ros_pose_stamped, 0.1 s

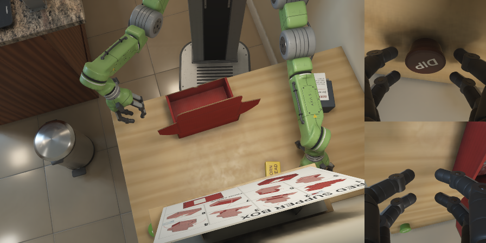R 533 -321 131, 21 33 -92, -36 90 25, 25, tips 18 -21 147, 18 20 146, -18 21 147, -18 -21 146. L 752 339 36, 37 22 -90, -51 86 0, 71, tips 19 44 147, 18 -43 147, -18 -43 146, -18 44 147. Base. Camera 903 -55 1253, -29 -8 -95, -1 100 -8
right_pose: {position: {x: 0.5325, y: -0.3208, z: 0.1307}, orientation: {x: -0.164, y: 0.966, z: 0.151, w: 0.132}}
right_gripper: {position: 0.0250}
right_thumb: {thumb_x: 0.0185, thumb_y: -0.0207, thumb_z: 0.1467}
right_index: {index_x: 0.0184, index_y: 0.0203, index_z: 0.1461}
right_middle: {middle_x: -0.0184, middle_y: 0.0210, middle_z: 0.1468}
right_ring: {ring_x: -0.0184, ring_y: -0.0210, ring_z: 0.1464}
left_pose: {position: {x: 0.7525, y: 0.3387, z: 0.0355}, orientation: {x: -0.259, y: 0.940, z: 0.060, w: 0.212}}
left_gripper: {position: 0.0710}
left_thumb: {thumb_x: 0.0185, thumb_y: 0.0440, thumb_z: 0.1467}
left_index: {index_x: 0.0184, index_y: -0.0430, index_z: 0.1466}
left_middle: {middle_x: -0.0184, middle_y: -0.0434, middle_z: 0.1464}
left_ring: {ring_x: -0.0184, ring_y: 0.0439, ring_z: 0.1468}
base: {forward: 0.0000, left: 0.0000, turn_left: 0.000}

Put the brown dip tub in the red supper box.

right_pose: {position: {x: 0.5312, y: -0.3212, z: 0.1313}, orientation: {x: -0.164, y: 0.966, z: 0.151, w: 0.133}}
right_gripper: {position: 0.0247}
right_index: {index_x: 0.0184, index_y: 0.0202, index_z: 0.1455}
right_middle: {middle_x: -0.0184, middle_y: 0.0209, middle_z: 0.1468}
right_ring: {ring_x: -0.0184, ring_y: -0.0204, ring_z: 0.1465}
left_pose: {position: {x: 0.7585, y: 0.3422, z: 0.0223}, orientation: {x: -0.259, y: 0.940, z: 0.060, w: 0.215}}
left_gripper: {position: 0.0714}
left_thumb: {thumb_x: 0.0185, thumb_y: 0.0438, thumb_z: 0.1467}
left_index: {index_x: 0.0184, index_y: -0.0436, index_z: 0.1466}
left_middle: {middle_x: -0.0184, middle_y: -0.0438, middle_z: 0.1464}
left_ring: {ring_x: -0.0184, ring_y: 0.0445, ring_z: 0.1468}
base: {forward: -0.0001, left: -0.0002, turn_left: 0.000}
